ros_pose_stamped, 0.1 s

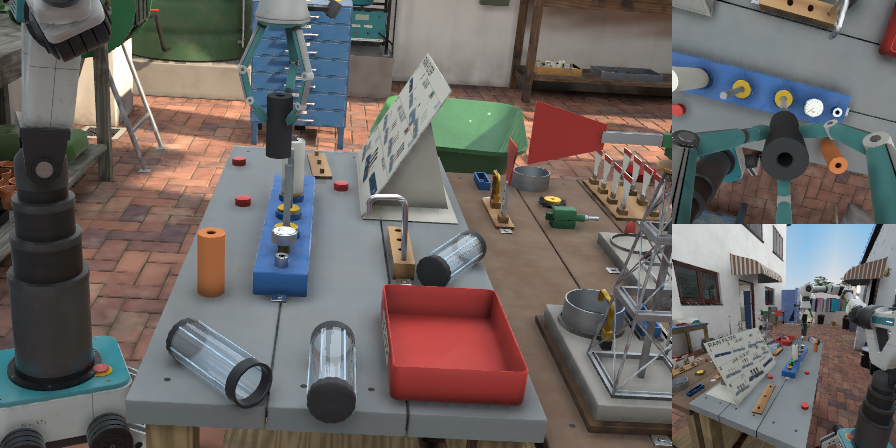R 339 -441 252, 0 0 -100, -64 -77 0, 35, tips 0 -23 198, 21 12 199, -22 12 199. Base. Camera -129 -1680 574, 40 85 -36, 91 -40 6
pose: {position: {x: 0.3387, y: -0.4411, z: 0.2522}, orientation: {x: 0.940, y: -0.341, z: 0.001, w: 0.002}}
gripper: {position: 0.0354}
thumb: {thumb_x: 0.0000, thumb_y: -0.0230, thumb_z: 0.1985}
index: {index_x: 0.0211, index_y: 0.0124, index_z: 0.1989}
middle: {middle_x: -0.0215, middle_y: 0.0124, middle_z: 0.1990}
base: {forward: 0.0000, left: 0.0000, turn_left: 0.000}

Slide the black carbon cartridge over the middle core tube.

pose: {position: {x: 0.3778, y: -0.3834, z: 0.2787}, orientation: {x: 0.940, y: -0.341, z: 0.001, w: -0.003}}
gripper: {position: 0.0206}
thumb: {thumb_x: 0.0000, thumb_y: -0.0107, thumb_z: 0.1949}
index: {index_x: 0.0043, index_y: 0.0027, index_z: 0.1930}
middle: {middle_x: -0.0046, middle_y: 0.0029, middle_z: 0.1929}
base: {forward: 0.0001, left: 0.0001, turn_left: 0.000}
